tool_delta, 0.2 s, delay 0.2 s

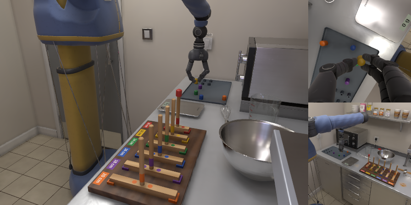R 248 375 1289, 0 100 0, -100 0 2, 9, tips 0 -16 175, 15 16 177, -15 14 177. Base. Camera 498, 0 38 93, 100 0 0

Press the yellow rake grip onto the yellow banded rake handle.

R593531471499500500491t500527486i500478490m500479490 B500500500
